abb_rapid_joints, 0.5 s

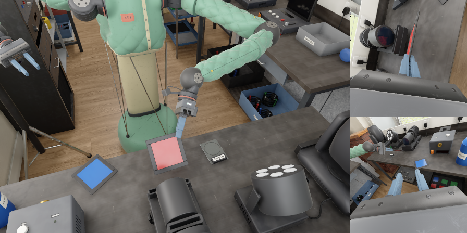R joints 43 121 -52 138 -6 12 -71, 533 -464 287, 76 53 -38, 54 -83 -10, 34. L joints 80 38 -84 107 45 -49 -20, 874 -9 130, 66 -47 -59, -66 0 -75, 3. Torso joints 674. Camera 1395 -175 788, -67 20 -72, 30 95 -2
T_ROB_R: MoveAbsJ [43.4,120.5,-52.0,137.6,-5.6,12.0,-71.0], vmax, fine, tool0;
T_ROB_R: g_MoveTo 34.3;
T_ROB_L: MoveAbsJ [79.5,37.6,-84.2,106.9,45.2,-48.8,-20.4], vmax, fine, tool0;
T_ROB_L: g_MoveTo 3.0;
Set_torso [674.3];

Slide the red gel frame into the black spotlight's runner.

T_ROB_R: MoveAbsJ [43.5,120.6,-52.0,137.7,-5.6,12.0,-71.1], vmax, fine, tool0;
T_ROB_L: MoveAbsJ [86.5,30.7,-82.7,88.9,82.9,-57.5,-39.7], vmax, fine, tool0;
T_ROB_L: g_MoveTo 0.0;
